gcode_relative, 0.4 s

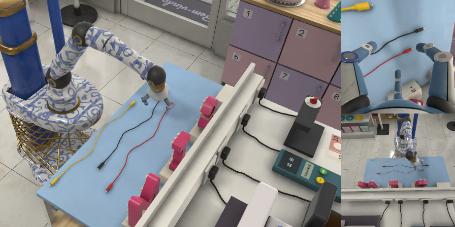R 516 134 83, -13 41 -90, 70 68 21, 93, tips 0 -59 147, 45 26 147, -45 26 147. Base. Camera 1065 -895 1225, -30 62 -72, 86 50 8

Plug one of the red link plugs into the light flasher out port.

G91 G1 X23.9 Y31.7 Z-42.8 A6.3 B1.9 C-10.9 S60.5
M100 (thumb) 0.0 10.6 -0.1
M100 (index) -13.1 -7.9 -14.4
M100 (middle) 13.1 -7.1 -14.4
